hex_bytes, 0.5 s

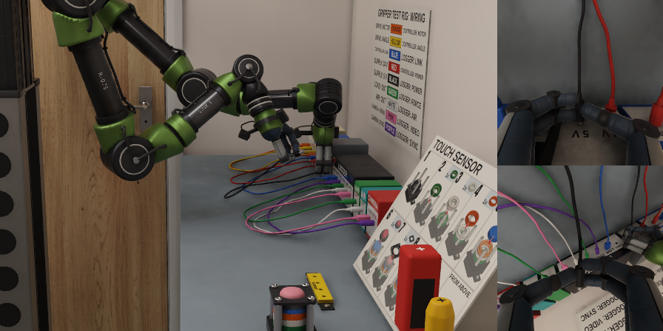R 115 394 1719, 54 79 29, 5 -38 92, 6, tips 0 -12 128, 12 11 130, -12 10 130. L 206 488 1940, -2 100 0, 0 0 100, 3, tips 0 9 125, 12 -11 131, -12 -11 130. Base. Camera 527, 0 23 97, 100 -1 0

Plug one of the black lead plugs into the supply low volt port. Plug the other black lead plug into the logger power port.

7F7800814800800800FFF8008008008008008008008008008637F880E7F77E8827FFF80080080080080080080080080080A8017FE
